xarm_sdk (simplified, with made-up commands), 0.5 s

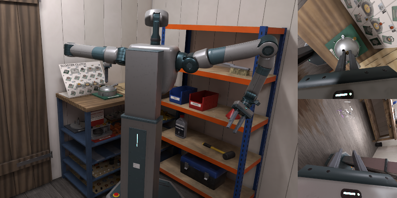R 16 -529 899, -64 30 -71, -31 74 60, 42. L 382 567 998, 0 0 -100, 79 61 0, 12. Base. Camera -1478 -582 1470, 89 36 -28, 38 -92 4
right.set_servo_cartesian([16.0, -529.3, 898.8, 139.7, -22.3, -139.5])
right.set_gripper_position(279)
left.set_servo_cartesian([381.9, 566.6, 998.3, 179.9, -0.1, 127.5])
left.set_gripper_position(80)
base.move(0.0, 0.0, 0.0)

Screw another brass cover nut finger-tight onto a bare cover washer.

right.set_servo_cartesian([16.1, -529.5, 898.6, 139.6, -22.3, -139.4])
right.set_gripper_position(283)
left.set_servo_cartesian([332.1, 612.5, 990.8, 179.7, -0.4, 135.0])
left.set_gripper_position(1)
